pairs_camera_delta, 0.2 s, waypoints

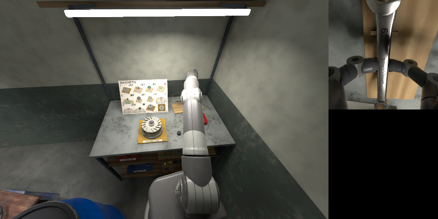R 224 -80 1080, 0 71 71, 23 69 -69, 13, tips 0 -20 157, 30 121 159, 0 17 159, -30 123 159. Camera 752, 0 -71 -70

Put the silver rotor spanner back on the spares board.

position x=-1 y=+0 z=-1 rotation rx=-0.2 ry=-0.3 rz=-0.5 grip=-13 thumb thumb_x=+0 thumb_y=+12 thumb_z=-7 index index_x=+0 index_y=+4 index_z=-4 middle middle_x=+0 middle_y=-24 middle_z=-15 ring ring_x=+0 ring_y=+4 ring_z=-4
